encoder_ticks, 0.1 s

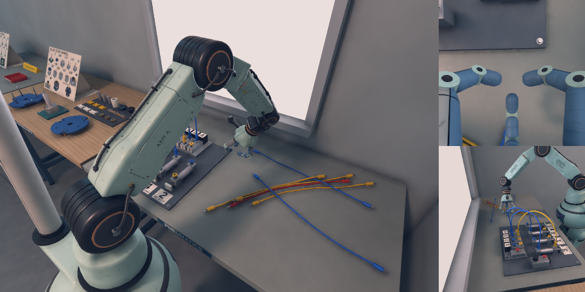R joints 10 41 90 38 54 -5, 545 22 88, 3 49 -87, 86 -46 -23, 31, tips 0 -23 133, 20 12 132, -20 12 133. Torso joints 303. Base. Camera -120 -369 693, 65 46 -60, 57 -82 -1
2167,2509,3077,2486,2662,1988,31,0,-23,133,20,12,132,-20,12,133,303,0,0,2048

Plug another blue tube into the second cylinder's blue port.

2184,2511,3086,2499,2657,2067,31,0,-23,133,21,12,132,-20,12,133,303,0,0,2048
